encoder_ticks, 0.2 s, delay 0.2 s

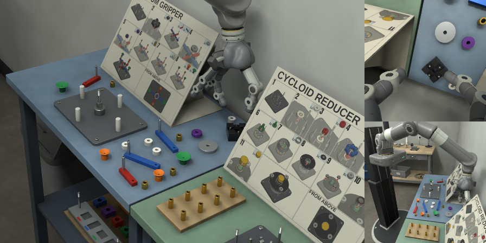R joints 13 65 27 65 -64 67 -113, 775 -45 128, 7 -23 -97, -51 83 -23, 68, tips 0 -46 176, 30 125 157, 0 44 178, -30 125 157. Torso joints 917. Camera 224 -1316 962, 25 80 -55, 96 -27 5
2194,2793,2352,2792,1315,2807,757,68,0,-46,176,30,125,157,0,44,178,-30,125,157,917

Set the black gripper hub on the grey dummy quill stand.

2256,2861,2441,2769,1297,2743,407,68,0,-47,176,30,125,157,0,45,178,-30,125,157,918
